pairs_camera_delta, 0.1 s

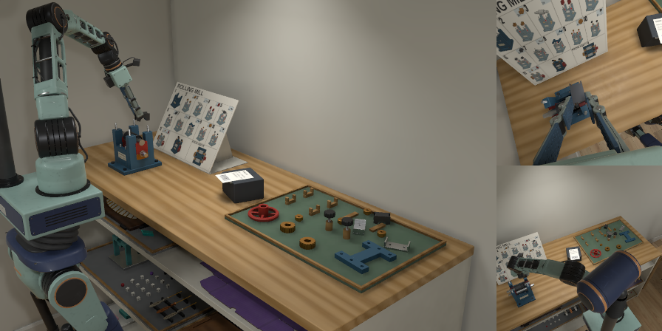R -419 -207 2178, 33 79 52, 50 32 -81, 29. Base. Camera 830, -1 -93 -36

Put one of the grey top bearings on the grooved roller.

position x=-46 y=-18 z=+37 rotation rx=+1.0 ry=-4.6 rz=-3.4 grip=-10 | base forward=+0 left=+0 turn_left=+0.0
